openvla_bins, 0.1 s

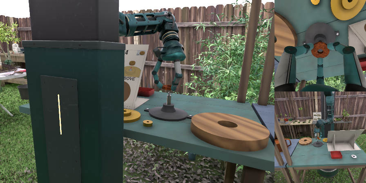R 120 -23 689, -3 98 22, -31 -22 93, 46, tips 0 -30 152, 27 16 152, -28 16 152. Base. Camera 239, 3 -98 -22

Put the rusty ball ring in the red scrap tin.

136 121 135 149 145 137 55 128 128 128 128 128 128 128 128 128 128 128 128
